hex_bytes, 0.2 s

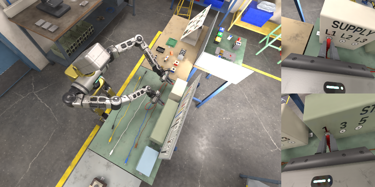R 252 1090 426, 73 56 -38, -46 0 -89, 12. L 350 1090 646, 74 56 -36, -44 0 -90, 12. Base. Camera 1154, 5 90 43, 100 -5 0

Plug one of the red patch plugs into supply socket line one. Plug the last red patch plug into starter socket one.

81F806838811802804FFF8217F783B800800800FFF800800800
